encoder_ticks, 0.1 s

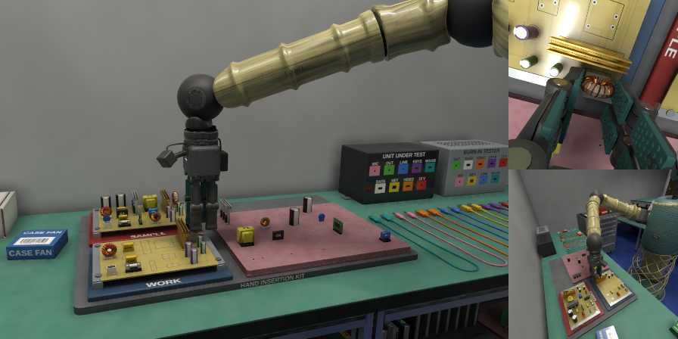R joints 117 27 54 88 116 69 -27, 831 -106 78, 0 0 -100, 97 -25 0, 31. Torso joints 569. Camera 144 251 359, 80 -56 -23, -57 -82 3
3378,2350,2657,3050,3372,2834,1743,31,569

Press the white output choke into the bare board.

3376,2351,2656,3052,3370,2831,1743,19,569
